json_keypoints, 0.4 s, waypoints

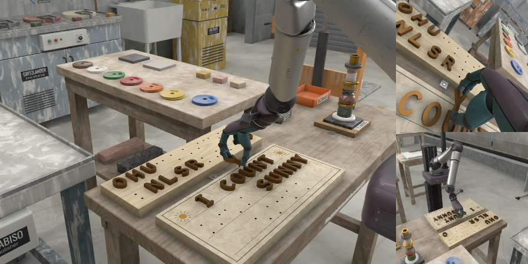R 571 -18 72, 1 0 -100, 100 8 1, 40, tips 15 17 124, 24 72 125, 6 72 125, -10 42 56, -22 41 51. Base. Camera -52 713 601, 66 -62 -43, -68 -73 1
{"arm": {"points": [569.6, -17.8, 192.5, 540.6, -20.6, 72.2, 600.7, -15.9, 72.7], "thumb": [15.1, 16.9, 124.3], "index": [23.8, 72.1, 125.2], "middle": [6.2, 72.3, 125.3], "ring": [-9.7, 41.6, 56.3], "little": [-21.7, 41.2, 51.0]}, "base": [0.0, 0.0, 0.000]}

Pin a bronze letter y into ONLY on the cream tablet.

{"arm": {"points": [487.2, 49.2, 191.5, 465.1, 47.1, 71.4, 510.3, 50.7, 71.6], "thumb": [15.9, 29.6, 122.3], "index": [22.9, 65.2, 123.7], "middle": [6.1, 66.5, 123.6], "ring": [-9.7, 43.0, 55.7], "little": [-21.3, 41.0, 51.0]}, "base": [-0.1, 0.0, 0.000]}
